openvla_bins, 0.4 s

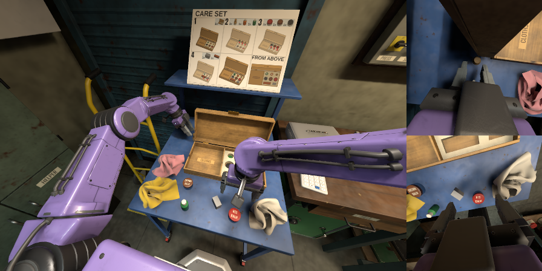R 119 196 467, 0 72 69, 96 19 -20, 94. L -74 -23 784, 49 68 54, -28 71 -65, 33. Base. Camera 1411, 0 -72 -69

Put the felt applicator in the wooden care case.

128 128 128 128 128 128 255 129 130 128 121 125 126 90 128 128 128
